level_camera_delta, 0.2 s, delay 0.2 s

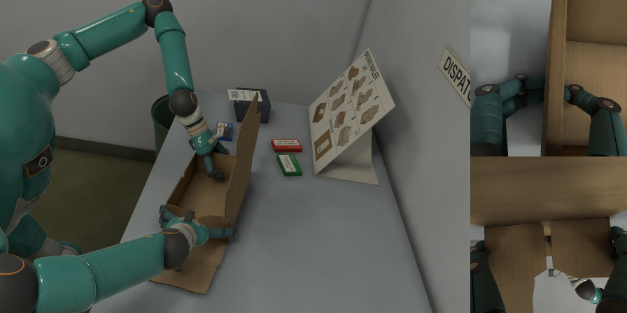R -3 705 709, 20 51 84, -97 1 22, 126, tips 0 -88 137, 12 86 139, -12 89 136. L 53 724 918, 54 83 -17, -23 -5 -97, 5, tips 0 11 128, 12 -11 131, -12 -12 130. Base. Camera 1537, 7 58 81, 99 -12 0

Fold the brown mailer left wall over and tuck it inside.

R502500501500500500500t500504502i500498501m500496503 L501517501500498496495t500496498i500507496m500506497 B500500500
